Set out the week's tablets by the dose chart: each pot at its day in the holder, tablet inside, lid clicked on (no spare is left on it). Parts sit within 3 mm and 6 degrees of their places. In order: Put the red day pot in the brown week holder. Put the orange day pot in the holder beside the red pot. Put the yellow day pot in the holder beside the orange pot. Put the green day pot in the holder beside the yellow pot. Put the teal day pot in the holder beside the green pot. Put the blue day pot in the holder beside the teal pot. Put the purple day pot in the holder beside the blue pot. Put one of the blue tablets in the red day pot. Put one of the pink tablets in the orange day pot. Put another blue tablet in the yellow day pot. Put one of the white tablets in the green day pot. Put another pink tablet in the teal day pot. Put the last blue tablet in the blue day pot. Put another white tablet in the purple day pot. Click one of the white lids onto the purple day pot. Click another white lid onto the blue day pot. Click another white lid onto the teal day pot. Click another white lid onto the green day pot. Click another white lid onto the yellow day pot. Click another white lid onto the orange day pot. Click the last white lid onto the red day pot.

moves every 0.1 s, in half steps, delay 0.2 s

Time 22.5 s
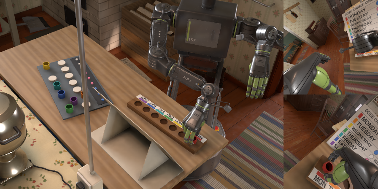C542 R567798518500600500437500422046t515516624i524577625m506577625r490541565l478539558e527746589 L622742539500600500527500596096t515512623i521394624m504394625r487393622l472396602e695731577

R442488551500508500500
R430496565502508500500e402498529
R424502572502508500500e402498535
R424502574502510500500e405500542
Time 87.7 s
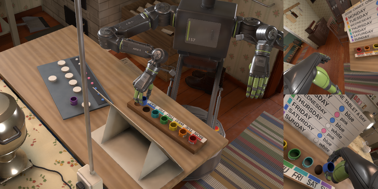C542 R515793567500600500429500430029t515523624i524566625m506567626r490543556l478542551e470749625 L622742539500600500527500596096t515512623i521394624m504394625r487393622l472396602e695731578

R503518497t500510498m500493497
hold
hold
Rt500511498
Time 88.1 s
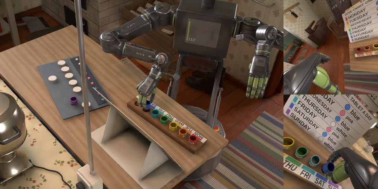C542 R517798566500600500429500430029t515523624i523566625m506567625r490543556l478542551e471751624 L622742539500600500527500596096t515512623i521394624m504394625r487393622l472396602e695731578

Ri500496499
hold
hold
hold
hold
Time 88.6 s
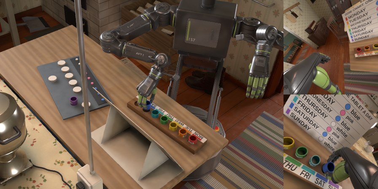C542 R517797566500600500429500430029t514523624i524565625m506567625r490543556l478542551e471751624 L622742539500600500527500596096t515512623i521394624m504394625r487393622l472396602e695731578

hold
R501504496
R501508494
R501510496
R500510498
R500512498
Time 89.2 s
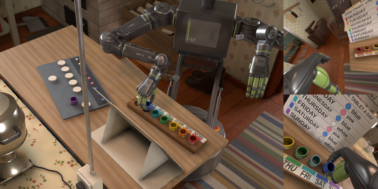C542 R517799566500600500429500430029t514523624i524565625m506567625r490543556l478542551e471752624 L622742539500600500527500596096t515512623i521394624m504394625r487393622l472396602e695731578

R500512498
R502512499
R503512497
R501512496
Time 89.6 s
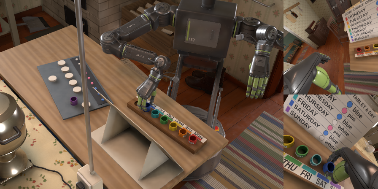C542 R517801566500600500429500430029t514523624i524565625m506567625r490543556l478542551e472753625 L622742539500600500527500596096t515512623i521394624m504394625r487393622l472396602e695731578

R500510498
Rt501512498
hold
hold
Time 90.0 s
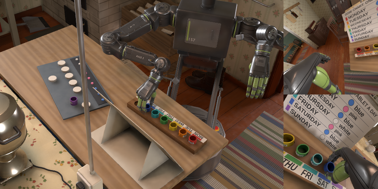C542 R517803566500600500429500430029t514523624i524565625m506567625r490543556l478542551e472754625 L622742539500600500527500596096t515512623i521394624m504394625r487393622l472396602e695731578

Rt500506499i500498500m500496499
Rt499500500i500499500m500499500
Rt500498500i500502500m500502500
Rt500496500i500504500m500504500
Rt500493500i500511500m500509500r500499502l500499501
